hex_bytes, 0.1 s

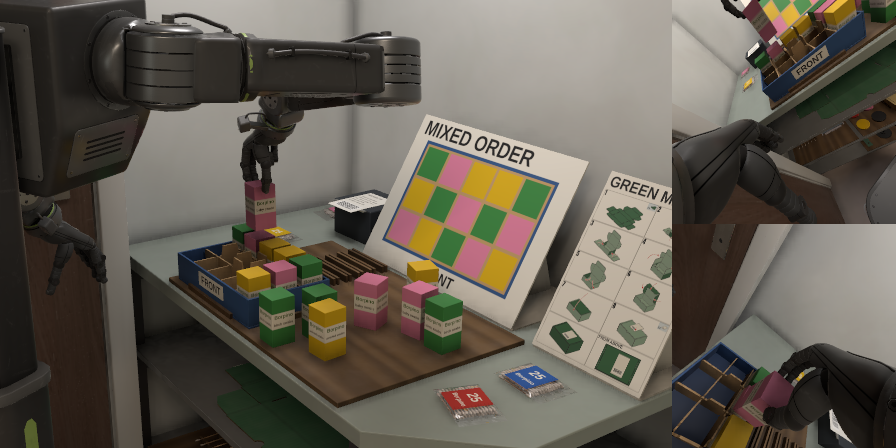R -133 485 1615, 2 100 -2, -50 3 87, 37, tips 13 13 105, 20 63 105, 5 63 105, -8 35 50, -18 34 45. L -433 625 1492, -4 100 -7, -68 -8 -73, 81, tips 13 10 103, 18 -89 104, 3 -90 105, -11 -90 102, -24 -88 86. Base. Camera 678, 0 33 94, 100 0 0

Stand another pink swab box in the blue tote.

8D172780B8067FF7D8B9B800800800800800800800800800800800800800800800800800800800800800000800800800800800800800800800800800800800800800800800800
